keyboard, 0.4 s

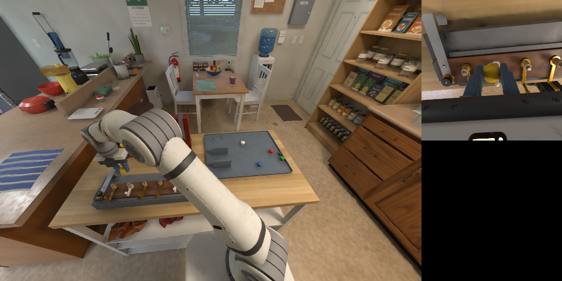R -416 555 397, 1 100 0, 100 -1 9, 27. Base. Camera 731, 0 68 73, 100 0 0

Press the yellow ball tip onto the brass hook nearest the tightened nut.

> a52 f27 s34 x27
